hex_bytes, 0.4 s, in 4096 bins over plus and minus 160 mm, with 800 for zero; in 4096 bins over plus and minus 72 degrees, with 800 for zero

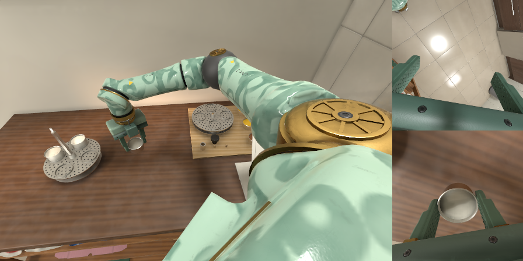R -216 498 420, 1 100 0, 81 -1 59, 54. L -373 284 -64, -13 86 -50, -56 -48 -68, 110. Base. Head -53 46. Camera 611, 0 72 70, 100 0 0

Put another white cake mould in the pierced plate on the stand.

8008008008008008008FC80080080080080080000093C93D83C800800
